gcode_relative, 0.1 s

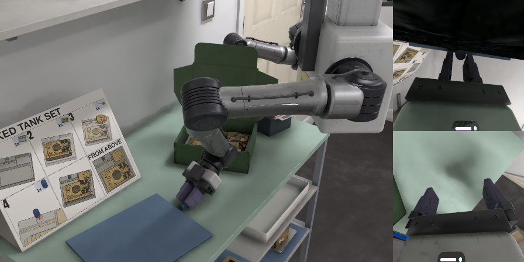R 304 -450 107, 33 0 -94, 0 -100 0, 94. L 452 169 26, 62 57 -54, -68 73 0, 24. Base. Camera 481 1198 832, -5 -87 -49, -100 5 1

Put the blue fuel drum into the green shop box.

T2 G91 G1 X0.0 Y0.0 Z0.0 A0.0 B0.0 C0.0 S17.0
